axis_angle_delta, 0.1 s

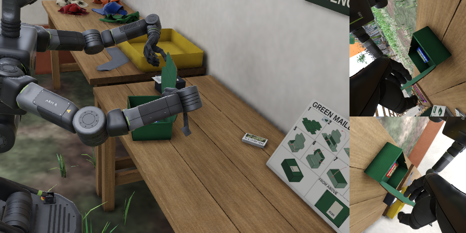R 621 -212 208, 55 73 -40, -83 49 -25, 34, tips 15 22 125, 21 71 126, 4 71 125, -12 72 121, -27 74 109. L 627 201 209, 52 -76 -40, 85 46 25, 34, tips 15 -22 124, 21 -71 125, 4 -71 125, -13 -72 122, -27 -74 109. Base. Camera 296 -1419 851, 22 85 -49, 98 -20 9

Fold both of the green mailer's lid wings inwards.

right position: 0.3 0.9 -0.5; rotation: 0.02 0.12 0.99 0.5; gripper: 2.9; thumb: 0.0 0.4 0.0; index: 0.0 -0.4 0.0; middle: 0.0 -0.4 0.0; ring: 0.0 -0.3 0.0; little: 0.0 -0.3 0.0
left position: 0.0 -0.8 -0.5; rotation: 0.35 0.80 0.49 0.2; gripper: 3.0; thumb: 0.0 -0.3 0.0; index: 0.0 0.3 0.0; middle: 0.0 0.3 0.0; ring: 0.0 0.4 0.0; little: 0.0 0.3 0.0
base: 0.0 0.0 0.0
